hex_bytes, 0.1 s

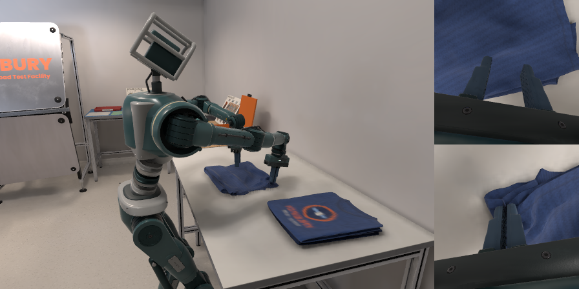R 269 548 1251, -16 98 -8, -93 -18 -32, 4. L 98 467 1275, 4 100 7, -22 7 -97, 39. Base. Camera 581, 0 28 96, 100 1 0

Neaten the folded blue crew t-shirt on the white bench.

800800800800800800F1F7FC87480F8057F58C8A47800800800
